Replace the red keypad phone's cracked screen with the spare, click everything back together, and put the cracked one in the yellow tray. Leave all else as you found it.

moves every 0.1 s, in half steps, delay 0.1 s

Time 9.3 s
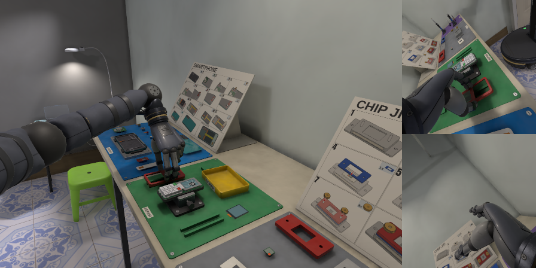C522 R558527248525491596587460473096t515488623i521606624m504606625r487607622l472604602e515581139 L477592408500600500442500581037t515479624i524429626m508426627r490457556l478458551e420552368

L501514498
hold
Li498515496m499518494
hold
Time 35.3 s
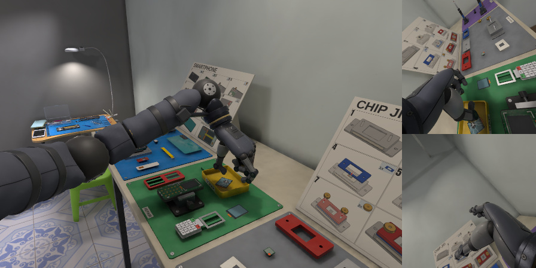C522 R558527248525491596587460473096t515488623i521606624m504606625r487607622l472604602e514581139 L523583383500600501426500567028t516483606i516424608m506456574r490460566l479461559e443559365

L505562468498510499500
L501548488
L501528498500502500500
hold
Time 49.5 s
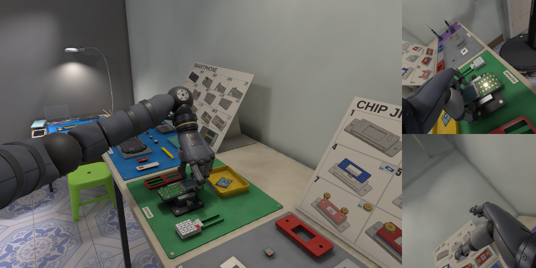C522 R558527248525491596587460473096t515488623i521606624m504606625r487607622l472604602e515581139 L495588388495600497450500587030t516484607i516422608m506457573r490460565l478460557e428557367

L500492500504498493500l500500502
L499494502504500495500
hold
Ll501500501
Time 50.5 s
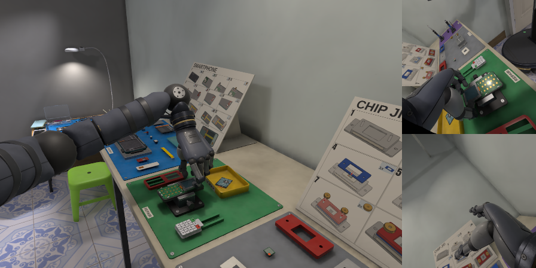C522 R558527248525491596587460473096t515488623i521606624m504606625r487607622l472604602e515581139 L495587388500600500449500586018t517477606i517430607m506456574r490460566l479461559e425557367

Lt500504500i500502500
Lt500503500
Lt500498500
Lt500496500
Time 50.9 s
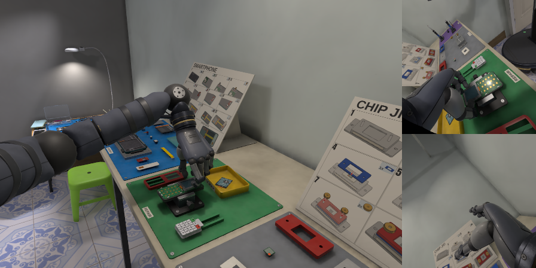C522 R558527248525491596587460473096t515488623i521606624m504606625r487607622l472604602e515581139 L495587388500600500449500586018t517478607i517433608m506456574r490460566l479461559e425557367

Lt501495500i500501500
Lt500499499i500503499
Lt500498500i500501500
Lt500500499i500502499
L500504500500498500500t501499500i500499500
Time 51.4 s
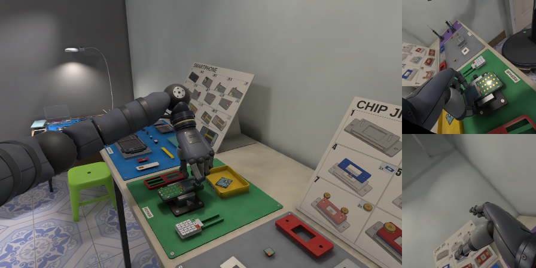C522 R558527248525491596587460473096t515488623i521606624m504606625r487607622l472604602e515581139 L495587388500600500449500586013t517473606i518435607m506456574r490460566l479461559e425557367

L498514499
L498520499t500499501i500499501
L498522501
L497530503500500500500t500500501
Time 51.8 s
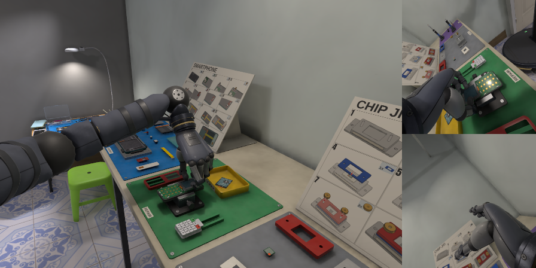C522 R558527248525490596587459473096t515488623i521606624m504606625r487607622l472604602e515581139 L495589388500600500449500586012t517472606i518434606m506456574r490460566l479461559e424557367

L497536503
L497542503i500500502
L497546503t501499501i500500502
L499548504t501497501i500503501m500500498r500500498l500500498
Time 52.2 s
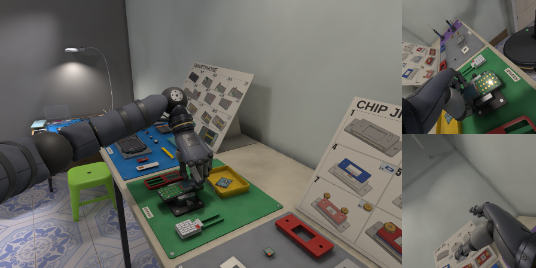C522 R558527247525490596587460473096t515488623i521606624m504606625r487607622l472604602e514581139 L495589388502600500448501585012t517471605i518433605m506456574r490460566l479461559e424557367

Lt501495500i500505500m500500497r500500497
L499538502m500500497l501500497
L500524500m500500497r500500497
L501510498m500500497r500500497l501499498
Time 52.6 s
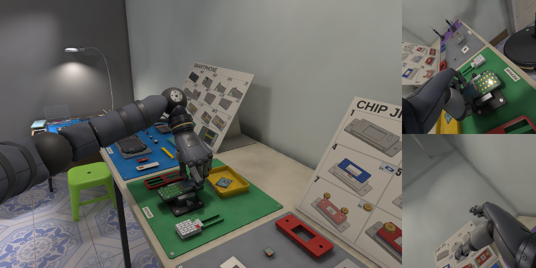C522 R558527247525490596587460473096t515488623i521606624m504606625r487607622l472604602e514581139 L495589388502600500448501585011t517470603i518433604m506456571r490460563l479461557e424557367

L501494498i500504501m500500497l500500498e498490501
L501486498m500500497r500500497l500500498
L501482498t500505502i499497502m500500506r500500502l499501502
L501488498i499496502m500500506l500501503
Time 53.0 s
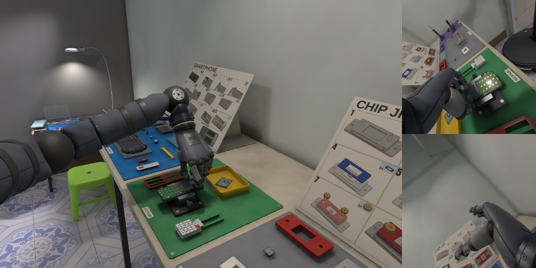C522 R558527248525491596587460473096t515488623i521606624m504606625r487607622l472604602e514580139 L495587388500600500449500586005t518466604i518438605m506456567r490460560l479460554e424556368

Lm500500506
Lr500500502
Lr500500502l500500502
L501498498t499505500i499496500r500500502
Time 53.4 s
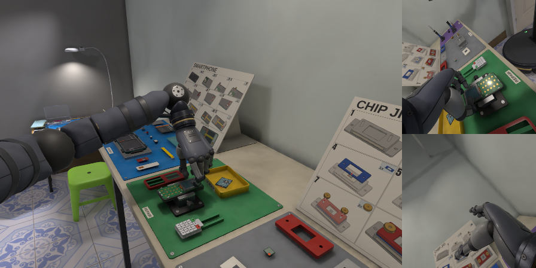C522 R558527248525491596587460473096t515488623i521606624m504606625r487607622l472604602e514580139 L495586388500600500449500586012t517472606i517434607m506457574r490460564l479461558e424556368

L500488492t498512501i499488500r500500502
L499480481i499489500
L500482452i499493500
L500490423
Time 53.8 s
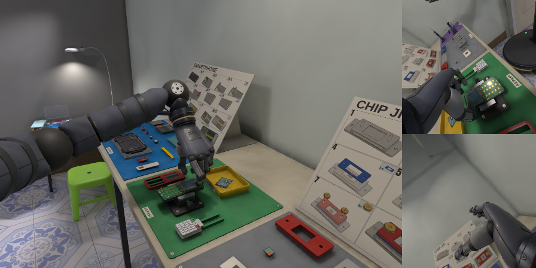C522 R558527248525491596587460473096t515488623i521606624m504606625r487607622l472604602e514580139 L496583383500600500449500586029t516483607i516423608m506456574r490460566l478461559e421554368

L499494404
L499502398
L501524411
L501546434e473486498
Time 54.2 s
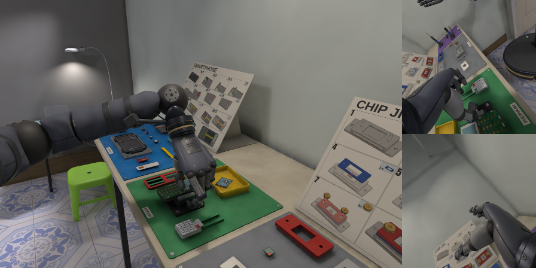C522 R558527248525490596587460473096t515488623i521606624m504606625r487607622l472604602e514580139 L495584364500600501449499586030t516484607i516422608m506456574r490460566l478461559e413551368

L500546465e486496498
L499534489e494502498
L501520498e498502499
hold
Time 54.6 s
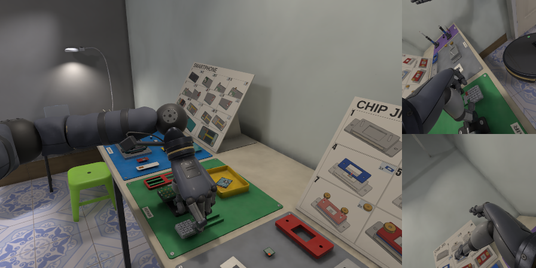C522 R558527248525491596587460473096t515488623i521606624m504606625r487607622l472604602e514581139 L495593357500600500449500586030t515484607i516422608m506456574r490460566l478461559e409550367

hold
hold
L499506502
L499516502
L499520502
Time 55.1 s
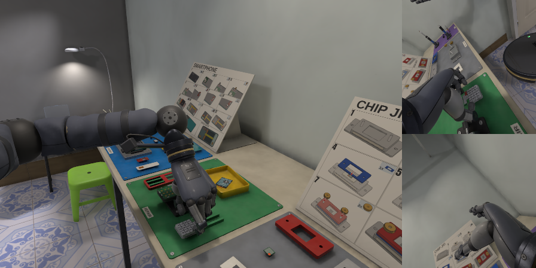C522 R558527248525491596587460473096t515488623i521606624m504606625r487607622l472604602e514580139 L496593358500600500449500586030t515484607i516422608m506456574r490460566l478461559e409550367

L500516500
L500508500
hold
L500500500
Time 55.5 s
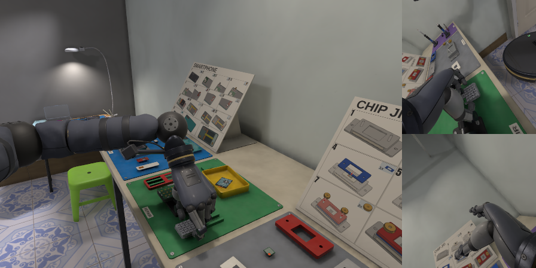C522 R558527248525491596587460473096t515488623i521606624m504606625r487607622l472604602e514580139 L496596358500600500449500586030t515484607i516422608m506456574r490460566l478461559e409551367

hold
Lt501498499i501504500
Lt501496499i501505500
Lt501494499i501505500
Li500505500
Li500505500
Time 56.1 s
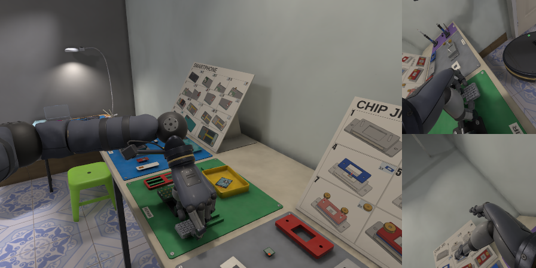C522 R558527248525491596587460473096t515488623i521606624m504606625r487607622l472604602e514580139 L496596358500600500449500586023t516479606i517427608m506456574r490460566l478461559e409551367

Li500505500
Li500502500
Lt499501500i500501499
Lt500499499i501503498m500500497r500499498l501499498
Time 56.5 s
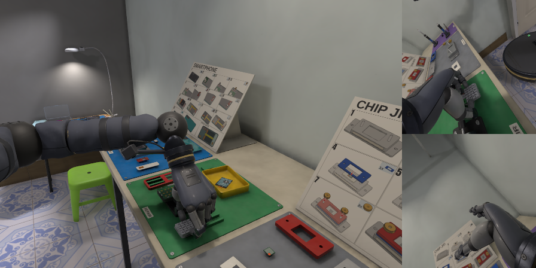C522 R558527248525491596587460473096t515488623i521606624m504606625r487607622l472604602e514580139 L496596358500600500449500586020t517478606i517431608m506456574r490460566l478461559e409551367

L500496500r500500497
L500490500t501496499i501504499m500500497l501500497
L500478500i500505499m500500497r500500497l500500498
L499466502t500495499m500500497r500500497l500500498
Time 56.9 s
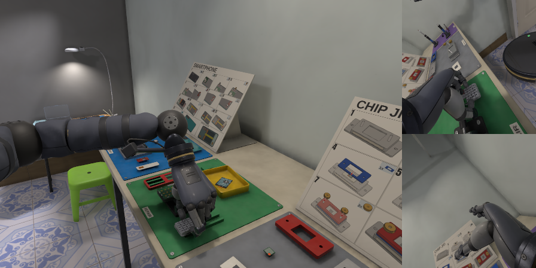C522 R558527248525491596587460473096t515488623i521606624m504606625r487607622l472604602e514581139 L496595358500600500449500586019t517478606i518431607m506456571r491460563l479461557e409551367

L492448514t500495498i501507498m500500497l500500498
L482436532t499494498i501508498m500500497r500500497l500499498
L469454562m500500497l500499498
L459484584e485470500
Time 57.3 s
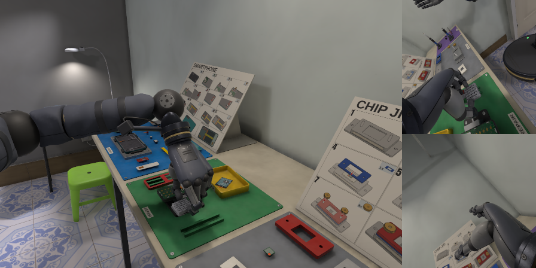C522 R558527248525490596587460473096t515488623i521606624m504606625r487607622l472604602e514581139 L492583366500600500449500586019t517477607i517431608m506456567r491460559l479460554e408544368

L458502586t500494498m500500497r499499498l500499498e490498497
L461510574e498506499
L476518545
L491520516m500499499r500499499l500499499
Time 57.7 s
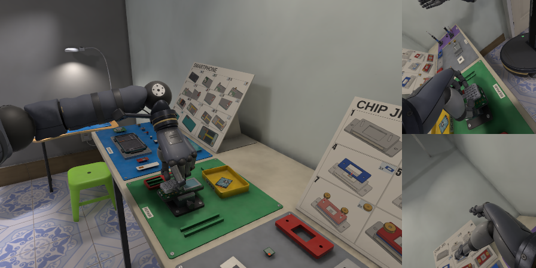C522 R558527248525491596587460473096t515488623i521606624m504606625r487607622l472604602e514580139 L484584380501600499448501586019t517477607i517431608m506456564r490459558l478459552e406543367

L499514504
L500506500
Lm500499499r500499499
hold
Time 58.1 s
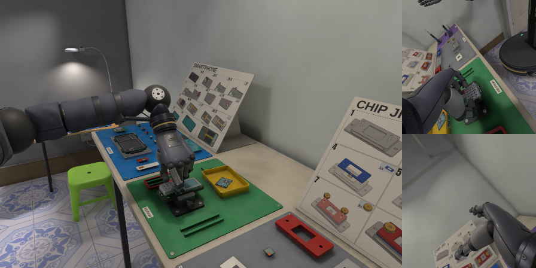C522 R558527248525491596587460473096t515488623i521606624m504606625r487607622l472604602e514580139 L484586381500600500449500586019t517477607i517431608m506455563r490458557l478458551e406544367

L500500500499500502500
L501502498500498508500
L502504499500498513500e514502502
L502508499499500510500
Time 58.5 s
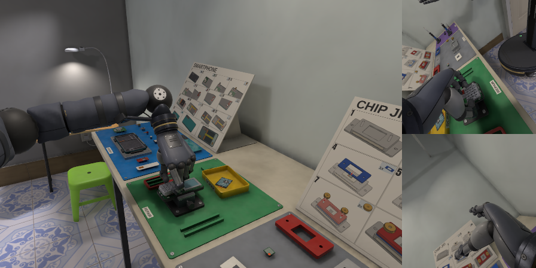C522 R558527248525491596587460473096t515488623i521606624m504606625r487607622l472604602e514580139 L484587381496600500448498585020t517477607i517431608m506455562r490458556l478458551e407545368

L500510500e508500502
Le498496499
hold
hold
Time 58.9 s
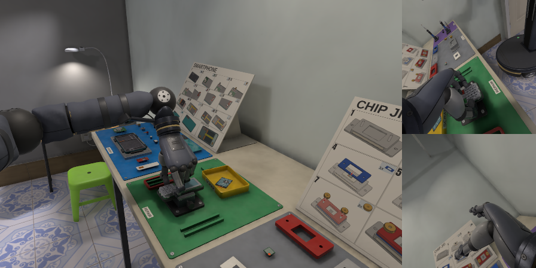C522 R558527248525491596587460473096t515488623i521606624m504606625r487607622l472604602e514580139 L484588381493600499448497585020t517477607i517431608m506455562r490458556l478458551e409545368

hold
Lt500496498i501506498
Lt500499499i500502499
Lt500501500i500499500
Lt500503500i500498500
Lt499504500i499496500
Lt499505500i499495500
Lt499505500i499493499m500501505r500500503l501502503
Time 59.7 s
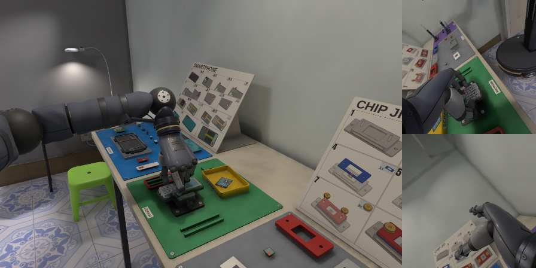C522 R558527248525491596587460473096t515488623i521606624m504606625r487607622l472604602e514580139 L484588381493600499448497585023t517480607i517429608m506455562r490458556l478458551e409545368

Lt500503500m500501506r500501504l500501503
Lm500500506r500502507l501502505
Li500499500m500500506l500501502
Lm500501505r500500504l500500502
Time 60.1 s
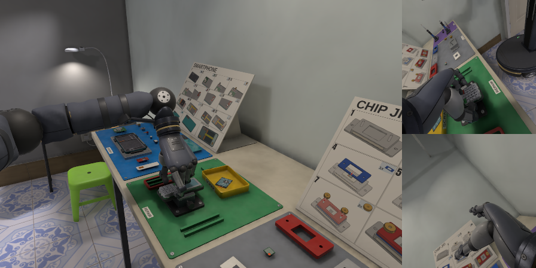C522 R558527248525491596587460473096t515488623i521606624m504606625r487607622l472604602e514580139 L484588381493600499448497585031t516484607i516422607m506455569r490459562l479460555e409545368

L500494500m500501504r500500502l500500502
L500488500m500501503r500500502
L499480504
L496476513m500500501r500500501l500500501
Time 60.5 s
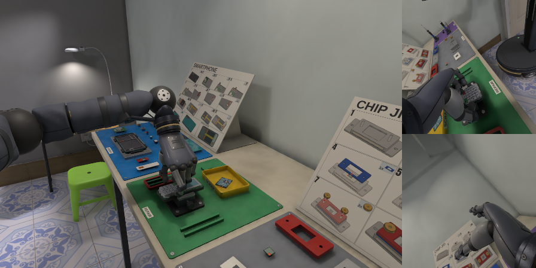C522 R558527248525491596587460473096t515488623i521606624m504606625r487607622l472604602e514580139 L484587381493600499448497586030t516484607i516422607m506457573r490460565l478460557e409545368

L488480542501500498500r500500501l500500501
L479486571502500494500
L475496591500500492500
L474506596500500494500l501501501
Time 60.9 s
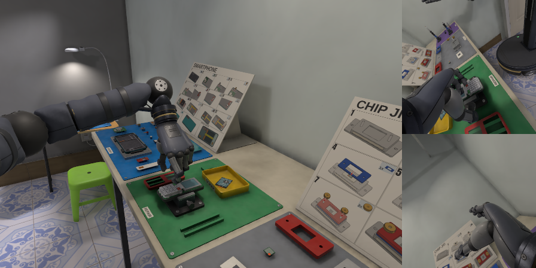C522 R558527248525491596587460473096t515488623i521606624m504606625r487607622l472604602e514580139 L482583390495600500448498585030t516484607i516422607m506457574r490460566l478460559e412547368

L478532575501500496500
L486554548
L493552525502502499500
L497536510
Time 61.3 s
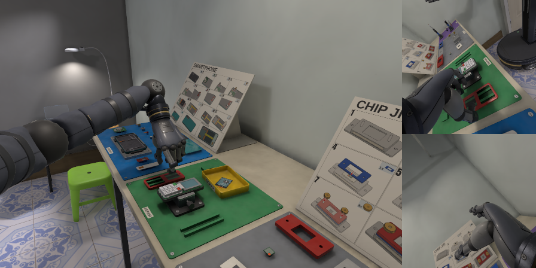C522 R558527248525491596587460473096t515488623i521606624m504606625r487607622l472604602e514580139 L477591407500600499448500585030t516484607i516422607m506457574r490460566l479461559e423552368

L499520502
hold
hold
hold
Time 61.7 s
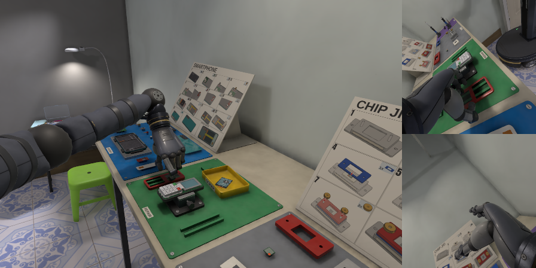C522 R558527248525491596587460473096t515488623i521606624m504606625r487607622l472604602e514580139 L477594408500600500449500586030t516484607i516422607m506457574r490460566l479461559e423553368

hold
L500506500500498500500t499503504i499497504
L498514499500496500500
L498518499t499503503
L498518499500498500500
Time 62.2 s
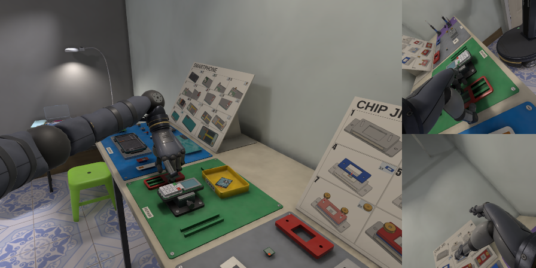C522 R558527248525491596587460473096t515488623i521606624m504606625r487607622l472604602e514580139 L476597408500600500447500585034t515487611i515419611m506457574r490460566l479461559e422554368

hold
hold
hold
Lt501495496i501505496
hold
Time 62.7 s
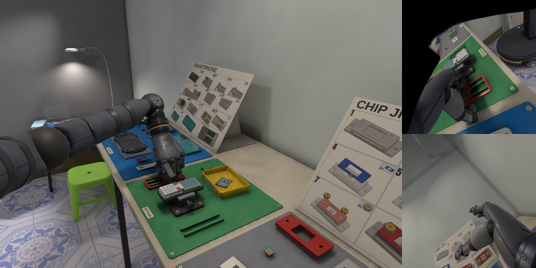C522 R558527248525491596587460473096t515488623i521606624m504606625r487607622l472604602e514580139 L476598407500600500447500585035t515488611i515419611m506457574r490460566l479461559e422554368

hold
L500500500t500497499i500500499
Li500502499m500500499r500500499
Lt500496499i500504499m500500497r500500497l500500498
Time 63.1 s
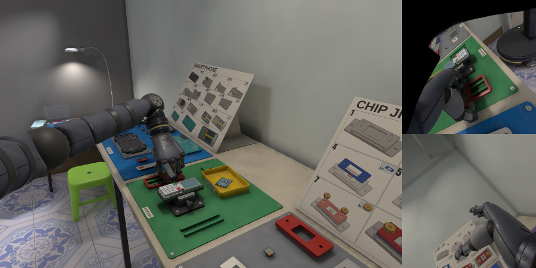C522 R558527248525491596587460473096t515488623i521606624m504606625r487607622l472604602e514580139 L476598408500600500447500584029t516483607i516423608m506457574r490460566l479461559e422554368

L500498500
L500494500t501496499i501505499m500500497r500500497l501500497
L500488500m500500497r500500497
L500480500m500500497r500500497l501499497
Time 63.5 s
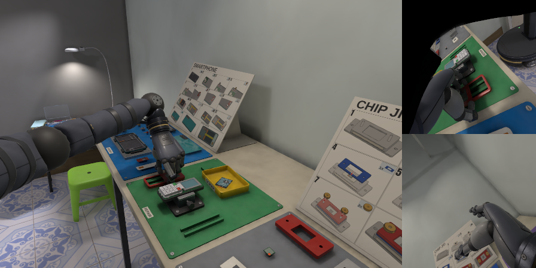C522 R558527248525491596587460473096t515488623i521606624m504606625r487607622l472604602e514580139 L476597408500600500446500584027t516482607i516424607m506457570r490460562l479461557e422554368

L501468498t500496499m500500497r500500497
L501450496m500500497r500500497l500500498
L509442482m500500497r500499498l500500498
L525448457
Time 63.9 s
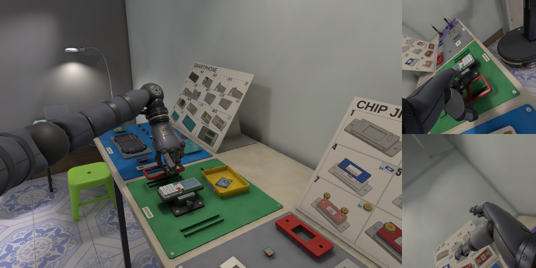C522 R558527248525491596587460473096t515488623i521606624m504606625r487607622l472604602e514580139 L477589407500600500446500584027t516482607i516424607m506456567r491460559l479460554e422552368

L538464436500502500500m500499498r499499499l500499499e479492502
L545484424e477496500
L543500425498502499500r499499499l500499499e484500499
L538508436498502499500
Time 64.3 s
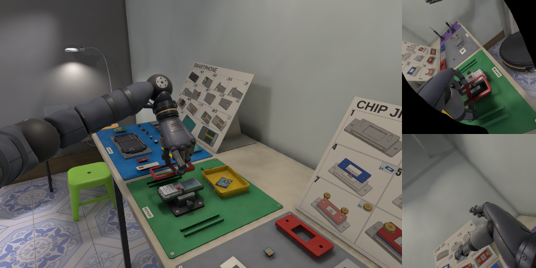C522 R558527248525491596587460473096t515488623i521606624m504606625r487607622l472604602e514580139 L485582393500600501448499585027t516482607i516424607m506456565r490459558l479460553e417550368

L528512456498502499500
L513516479
L504516495
L500508500
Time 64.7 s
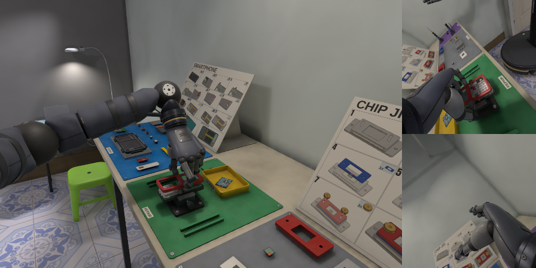C522 R558527248525491596587460473096t515488623i521606624m504606625r487607622l472604602e514580139 L490585385499600500449500586027t516482607i516424607m506455565r490458558l479459552e416552368

hold
hold
L498506499499498496500
L498512501500496492500
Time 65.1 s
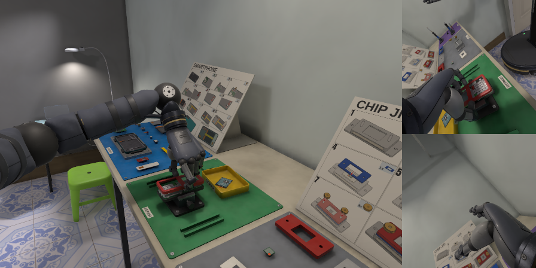C522 R558527248525491596587460473096t515488623i521606624m504606625r487607622l472604602e514580139 L490586385500600500448501586027t516482607i516424607m506455565r490458558l479459552e416552368

L499514502
L500512500
hold
hold
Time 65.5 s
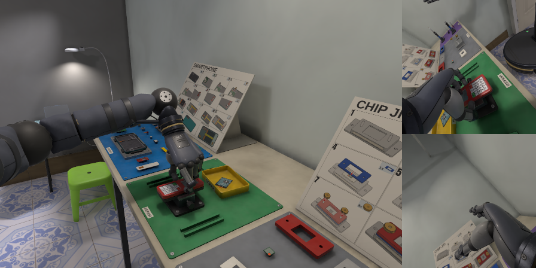C522 R558527248525491596587460473096t515488623i521606624m504606625r487607622l472604602e514580139 L490589385503600500447502585027t516482607i516424607m506455565r490458558l479459552e413551368

L500500500501500498500
hold
hold
L500500500t500497499i500504499
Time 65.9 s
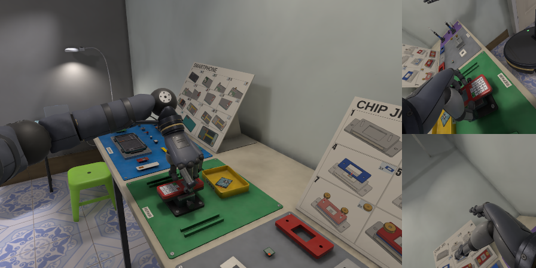C522 R558527248525491596587460473096t515488623i521606624m504606625r487607622l472604602e514580139 L490589385504600500447502585027t516482607i516424607m506455565r490458558l479459552e413551368

Lt500499500i500501500
Lt500501500i500499500
Lt499502500i500498500
Lt499504502i499497503
Lt499505504i499496505
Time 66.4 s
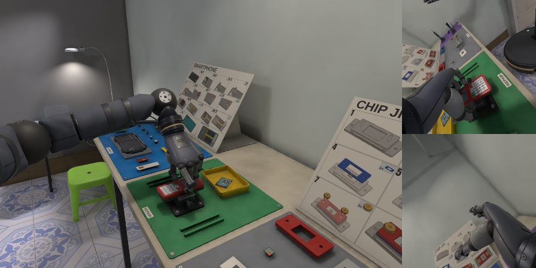C522 R558527248525491596587460473096t515488623i521606624m504606625r487607622l472604602e514580139 L490589385504600500447502585029t516483607i516422608m506455565r490458558l479459552e413551368

Lt499506507i499495507m500501504r500500502l500501503
Lm500500506
Li500499502m500500506r500501506
Lm500500505l501502503
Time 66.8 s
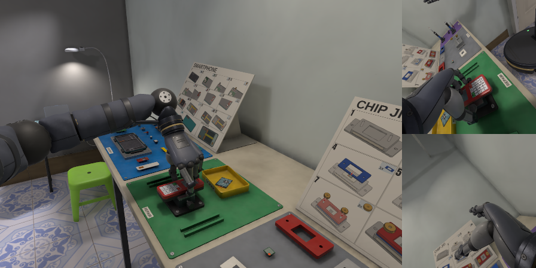C522 R558527248525491596587460473096t515488623i521606624m504606625r487607622l472604602e514580139 L490589385504600500447502585037t515488613i515416615m506456568r490458559l478460554e413551368

Lm500501504r500501505l501502503
L499502502r500500502
L500500500t500502501r500500502l500500502
L500496500t500503501
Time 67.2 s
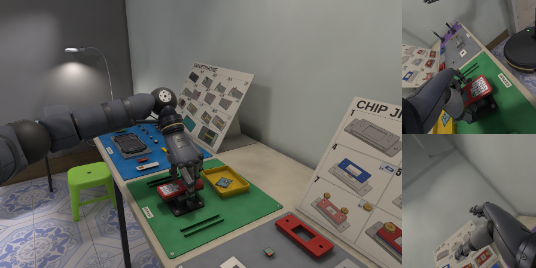C522 R558527248525491596587460473096t515488623i521606624m504606625r487607622l472604602e514580139 L490588385504600500447502585037t515488614i515417615m506457574r490460565l479462558e413551368

L500492500
L500486500t500501500l501499501
L500482500t500499499
L500474500
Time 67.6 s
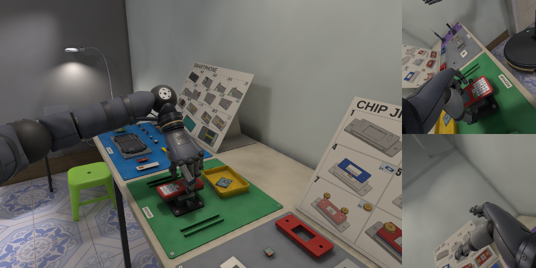C522 R558527248525491596587460473096t515488623i521606624m504606625r487607622l472604602e514580139 L490586385504600500447502585039t515491615i515417615m506457574r490459566l479461559e413551368

L500464500
L500442500
L498428501501500502500
L497440512512500510500
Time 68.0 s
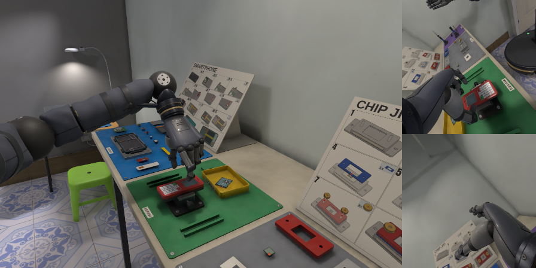C522 R558527248525491596587460473096t515488623i521606624m504606625r487607622l472604602e514580139 L490576385504600500447502585038t515489614i515417615m506457574r490459566l479461560e414549368

L494462521522500517500
L492482527528500519500e526486505
L492496529529502521500e520484504
L491500531531502522500e518486503
